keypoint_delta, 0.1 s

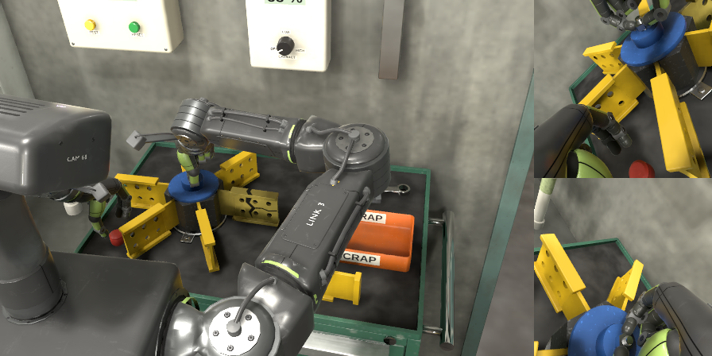R -191 697 902, 0 100 1, -25 -1 97, 5, tips 17 32 106, 18 61 108, 7 44 65, -10 42 58, -22 41 52. L -350 746 835, 0 100 1, -41 1 -91, 42, tips 15 -18 124, 24 -76 125, 6 -75 125, -10 -40 66, -22 -39 59. Base. Camera 1762, -4 62 79, 100 6 0

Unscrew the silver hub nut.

R501500501506500508495500491t501503499i501495498m500500501r500499501l500500502 L501500500501500504497500496t500500500i500500500m500500500r500500500l500500500 B500500500
